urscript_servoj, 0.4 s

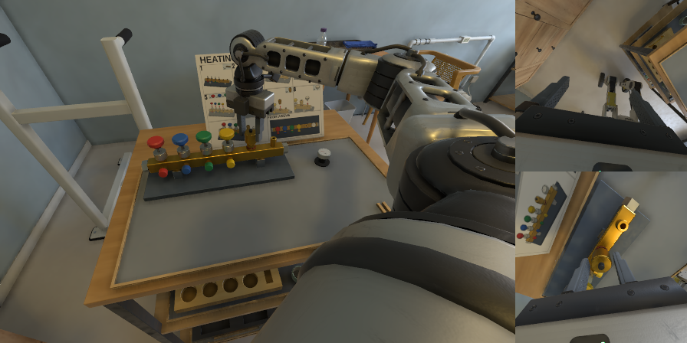R joints 78 67 -75 87 -95 94 -82, 459 -416 934, 0 0 -100, -98 -19 0, 43. L joints -25 125 38 116 122 -83 43, 364 275 1073, 0 0 -100, 0 -100 0, 110. Torso joints 392. Base. Head -47 43. Camera 97 -60 1270, 50 -53 -69, -73 -69 0
servoj([1.3641, 1.1762, -1.3035, 1.5195, -1.6562, 1.6445, -1.4313]) # right
rq_move(156) # right
servoj([-0.4365, 2.1887, 0.6643, 2.0160, 2.1297, -1.4542, 0.7458]) # left
rq_move(0) # left
set_torso([0.392])
set_base([0.000, 0.000, 0.0000])
set_head([-0.8145, 0.7561])

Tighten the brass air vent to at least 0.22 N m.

servoj([1.3691, 1.1752, -1.3088, 1.5123, -1.6476, 1.6452, -2.3069]) # right
rq_move(189) # right
